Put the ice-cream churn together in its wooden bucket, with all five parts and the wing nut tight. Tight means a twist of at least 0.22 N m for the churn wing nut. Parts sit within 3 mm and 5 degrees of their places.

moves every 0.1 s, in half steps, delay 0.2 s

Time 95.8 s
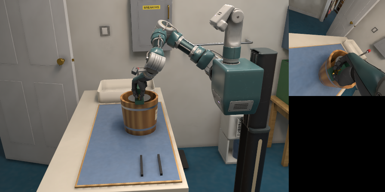C523 R487629555499600501440499580010t514536623i524558624m508565626r490543556l478542551e521559612

R503500495498514498500e499496487
R503500495500516498500e502488484
R503500495500516500500t510515495m497486494e502486482
R503502495500516500500e504486484
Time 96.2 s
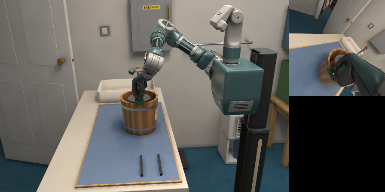C523 R487629555499600500447499585011t514536623i524558624m508565626r490543556l478542551e520558610

R502498498500494500500e498508508
hold
hold
hold
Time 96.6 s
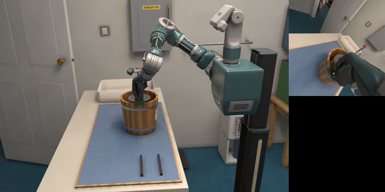C523 R487629555499600501448498586010t514537623i523558624m507565626r490543556l478542551e521556607

Ri499498500m499485494
Rt505507498i500499500m499492497
R503496497500498500500t500499500i500500499m500499500
R503494497500492500500i500501500m500501500
R505492497500486500500t501499500i500502500m500502500
R504480499500482500500t501498500i500502500m500502499
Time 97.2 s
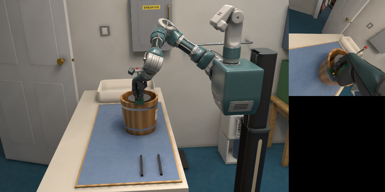C523 R487629555499600501447499585011t514535623i523558625m507566626r490543556l478542551e521557609

R504462499500482500500t501497500i500503500m500502500
R508442500500478500500t500490501i500510501m500507500r500498504l500498503
R517426498500472500500t500484501i500516501m500512500l500499503
R529420498500468500500t500484501i500516501m500512500r500498507l501498506
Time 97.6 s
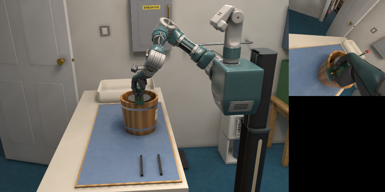C523 R487625555499600501438499578017t515533623i523561624m507568626r490543556l478542551e523556612

R541426499500464500500t500489500i500510500m499506499l500499503e546476539
R549438499500464500500r500500504l500500503
R555450500500464500500r500500502l500500502
R555464500500468500500i500501500r500500502
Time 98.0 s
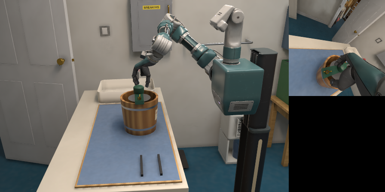C523 R492610555499600500422499563049t515516624i523579626m507581626r490541563l478540556e531551619

R549478499500476500500
R535488498500484500500r500500501l501500501
hold
hold
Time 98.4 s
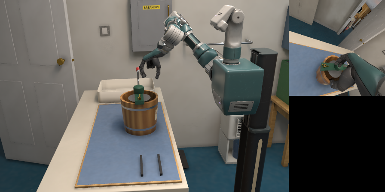C523 R502602556498600500410499544051t514514624i524580626m506581625r490541565l478540558e538550626

hold
Rl500499501
hold
hold
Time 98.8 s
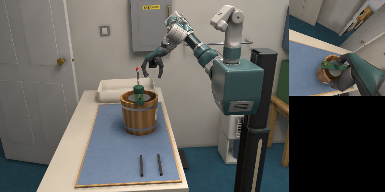C523 R504602556499600500409499541052t514514624i524580626m506581625r490541566l479540559e539550627

hold
hold
hold
hold
